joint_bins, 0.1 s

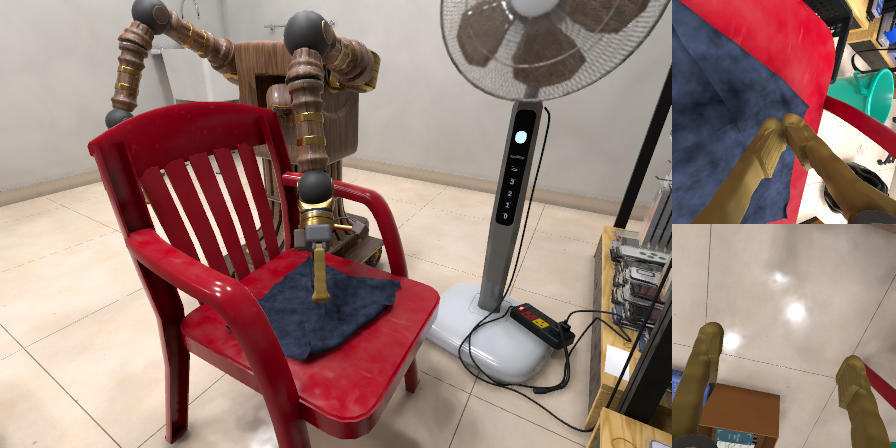R joints 121 1 1 96 -2 -24 1, 475 -239 452, 0 0 -100, 0 100 0, 100. L joints 109 9 -16 91 19 21 -81, 550 473 433, 52 42 -75, 58 47 67, 0. Torso joints 18. Camera 987 797 826, -75 -50 -42, -56 83 0

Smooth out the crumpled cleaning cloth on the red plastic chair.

128 128 128 128 128 128 128 255 128 128 126 123 123 114 123 0 128
